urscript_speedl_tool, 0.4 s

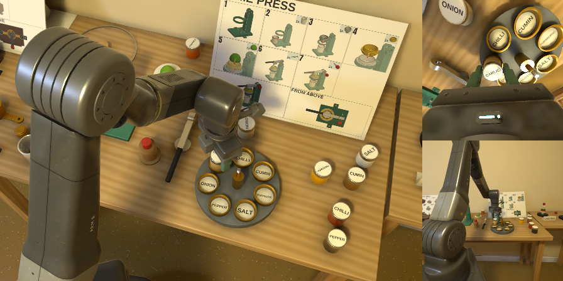R 16 899 471, 0 100 0, 50 0 -87, 47. Base. Camera 957, 0 87 50, 100 0 0

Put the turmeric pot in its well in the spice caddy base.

speedl(in_tool([-0.001, 0.000, -0.008, 0.00, 0.00, 0.00]), a=5)
rq_move(125)
set_base([0.000, 0.000, 0.000])
